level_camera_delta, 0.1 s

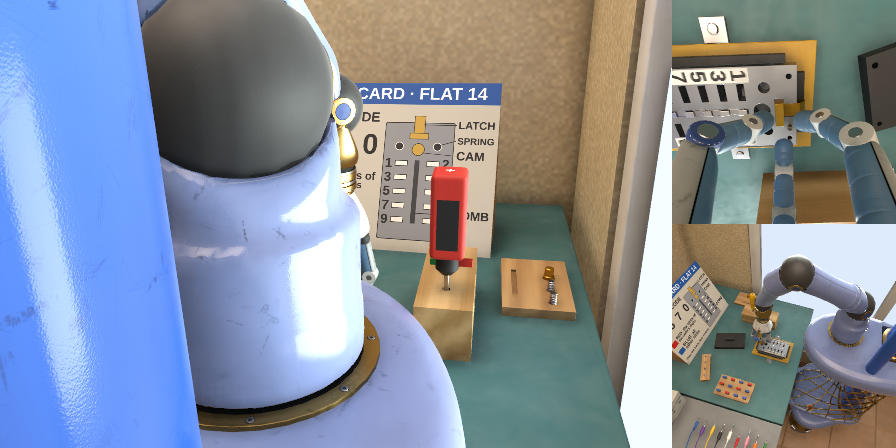R -19 383 724, -3 100 2, 71 1 70, 21, tips 0 -19 147, 16 9 147, -16 9 147. Base. Camera 1197, -1 36 93, 100 4 0

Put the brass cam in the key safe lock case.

R509480522499495500501t500500500i500500500m500500500
